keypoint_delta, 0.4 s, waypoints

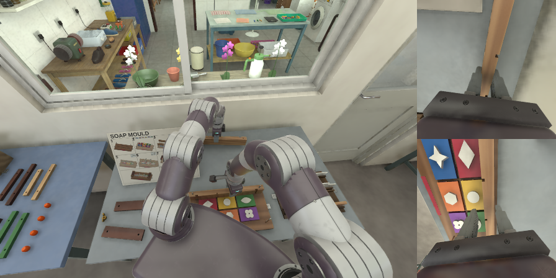R 106 741 281, 1 100 0, -23 0 97, 40. L 47 765 609, 0 100 0, 3 0 100, 24. Base. Camera 836, 0 78 62, 100 0 0

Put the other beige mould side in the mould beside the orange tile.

R583488482519499522477500476 L584467468502500476497500523 B500500500
